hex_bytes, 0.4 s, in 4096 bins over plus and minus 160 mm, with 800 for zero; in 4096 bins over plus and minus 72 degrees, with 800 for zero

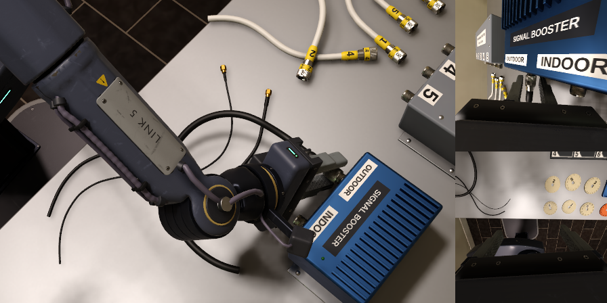R -390 477 105, 0 100 0, -58 0 -81, 110. L 69 738 271, 69 61 39, -42 78 -47, 30. Camera 780, -8 92 38, 100 9 0

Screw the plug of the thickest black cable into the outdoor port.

8007FF8008008008000007FC8008026867FB79EB9D
